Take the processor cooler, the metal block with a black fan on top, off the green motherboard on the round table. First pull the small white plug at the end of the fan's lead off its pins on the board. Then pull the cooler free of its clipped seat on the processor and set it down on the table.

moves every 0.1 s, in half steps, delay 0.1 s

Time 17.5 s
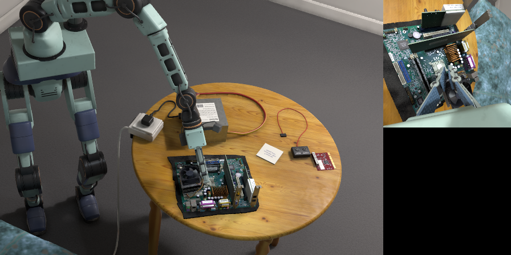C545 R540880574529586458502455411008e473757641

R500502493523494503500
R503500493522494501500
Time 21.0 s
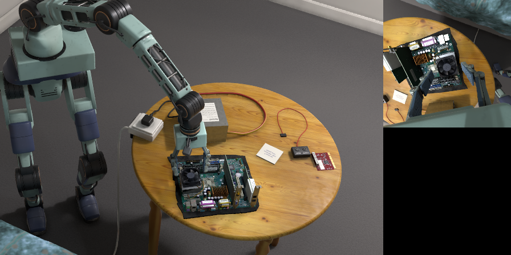C545 R527865570509600502402509484083e460757618

R501522502
R501530502
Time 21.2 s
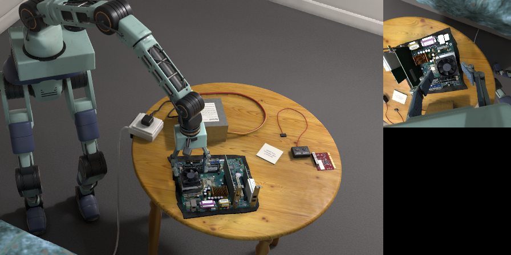C545 R528867570509600502402509484083e461758618

R501534502
R501532502
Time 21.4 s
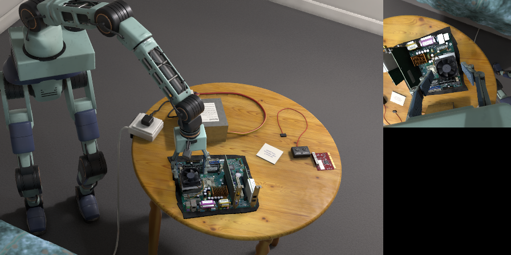C545 R528869570509600502402509484083e461759618

R501522502
R501514502
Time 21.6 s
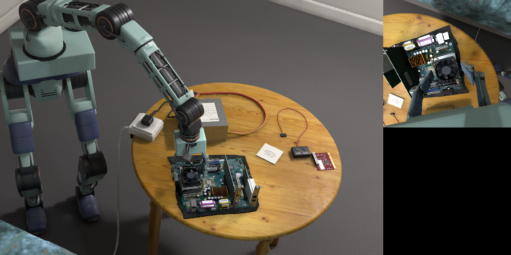C545 R528873570509600502402509484083e462761617

R503506501
hold
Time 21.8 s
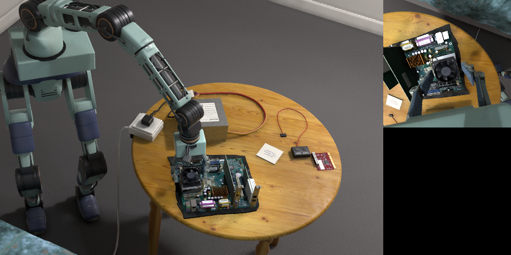C545 R528875571509600502402509484083e462762617

hold
R499500498500500500460
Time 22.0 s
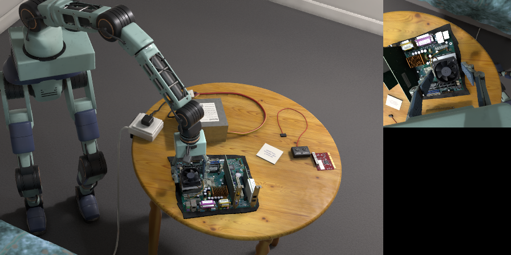C545 R528875571509600502402509484083e462762617

R499500498500500500460
R500500500500500500460
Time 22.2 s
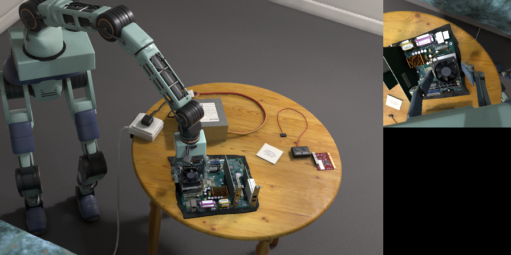C545 R528875571509600502402509484079e462762617

R500500500500500500460
R500500500500500500460
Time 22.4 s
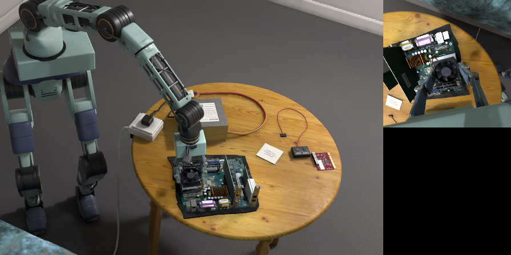C545 R528875571509600502402510484059e462762617

R500500500500500500490
R500500500500500500490
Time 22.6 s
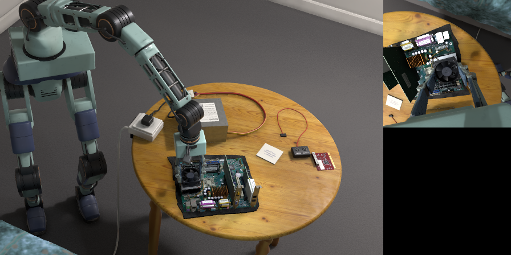C545 R528875571509600502402510484059e462762617

R500500500500500500490
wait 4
R500494500
R497486499499500503500
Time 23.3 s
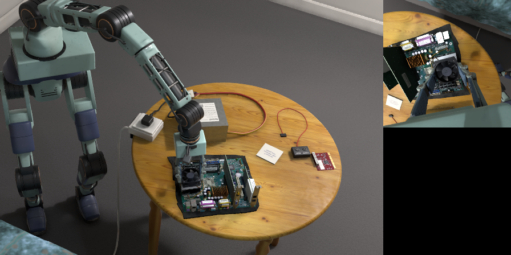C545 R528875571509600502402509484059e462762617

R497474499498500504500
R499466498499500505500
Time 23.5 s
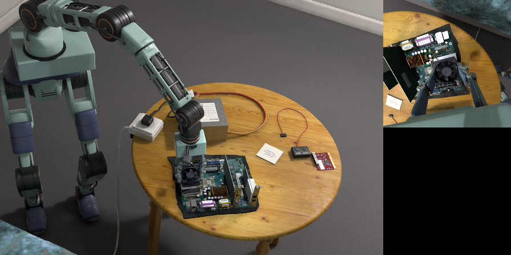C545 R528874571508600502402509484059e462762617

R500468500
R498478501499500503500
